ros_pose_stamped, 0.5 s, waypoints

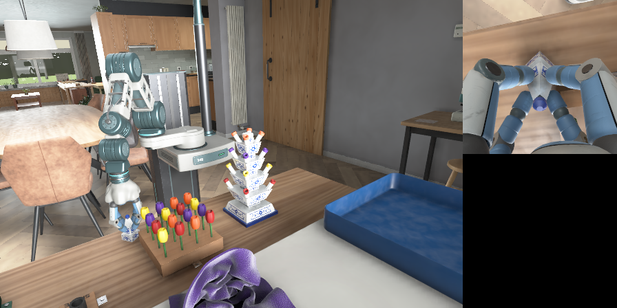R 321 -381 796, 0 0 -100, 83 56 0, 26, tips 0 -22 158, 23 0 157, 0 23 158, -24 0 157. Base. Camera 1204 -551 1306, -78 53 -32, 58 82 -5
pose: {position: {x: 0.3208, y: -0.3806, z: 0.7961}, orientation: {x: -0.470, y: -0.883, z: 0.000, w: 0.002}}
gripper: {position: 0.0258}
thumb: {thumb_x: 0.0000, thumb_y: -0.0222, thumb_z: 0.1576}
index: {index_x: 0.0226, index_y: 0.0000, index_z: 0.1573}
middle: {middle_x: 0.0000, middle_y: 0.0226, middle_z: 0.1577}
ring: {ring_x: -0.0237, ring_y: 0.0000, ring_z: 0.1572}
base: {forward: 0.0000, left: 0.0000, turn_left: 0.000}

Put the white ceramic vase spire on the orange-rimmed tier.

pose: {position: {x: 0.3206, y: -0.3805, z: 0.7908}, orientation: {x: -0.470, y: -0.883, z: 0.001, w: 0.000}}
gripper: {position: 0.0053}
thumb: {thumb_x: 0.0000, thumb_y: -0.0146, thumb_z: 0.1561}
index: {index_x: 0.0131, index_y: 0.0000, index_z: 0.1551}
middle: {middle_x: 0.0000, middle_y: 0.0113, middle_z: 0.1557}
ring: {ring_x: -0.0159, ring_y: 0.0000, ring_z: 0.1555}
